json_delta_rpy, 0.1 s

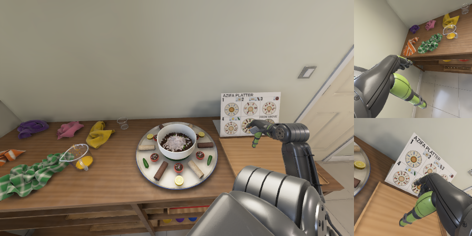R 173 -627 175, 17 -18 -97, 67 -70 25, 70, tips 15 -12 123, 16 101 125, 6 44 74, -10 40 66, -21 39 60. L 289 439 469, 0 0 -100, -100 0 0, 96, tips 15 12 123, 21 -106 124, 4 -106 125, -13 -107 122, -28 -104 102. Base. Head -40 37. Camera 85 -56 614, 61 -51 -60, -64 -77 0

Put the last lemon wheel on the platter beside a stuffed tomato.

{"right": {"position": {"x": 1.9, "y": 0.9, "z": 0.0}}}
